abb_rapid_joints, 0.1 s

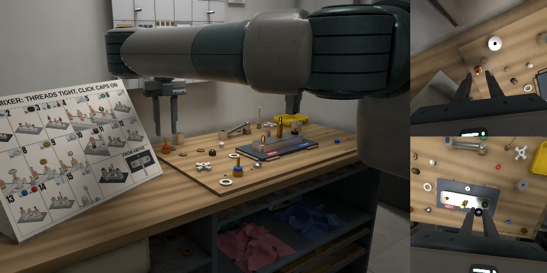R joints 83 41 -75 107 -92 101 -120, 587 -212 142, 0 -1 -100, 8 -100 1, 24. L joints 88 24 -90 65 -91 89 -150, 754 182 89, 0 0 -100, -21 -98 0, 40. Torso joints 656. Base. Camera -225 639 398, 81 -50 -29, -53 -85 0
T_ROB_R: MoveAbsJ [83.3,41.0,-75.5,107.1,-92.4,101.3,-119.7], vmax, fine, tool0;
T_ROB_R: g_MoveTo 23.6;
T_ROB_L: MoveAbsJ [88.2,23.6,-89.8,65.2,-91.4,88.8,-150.4], vmax, fine, tool0;
T_ROB_L: g_MoveTo 40.4;
Set_torso [655.9];
Set_base [0.0,0.0,0.0];

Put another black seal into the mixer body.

T_ROB_R: MoveAbsJ [86.8,32.9,-78.9,105.2,-90.6,100.0,-122.4], vmax, fine, tool0;
T_ROB_R: g_MoveTo 0.0;
T_ROB_L: MoveAbsJ [88.3,23.7,-89.7,65.3,-91.3,88.9,-150.4], vmax, fine, tool0;
Set_torso [654.9];
Set_base [0.1,-0.1,0.0];
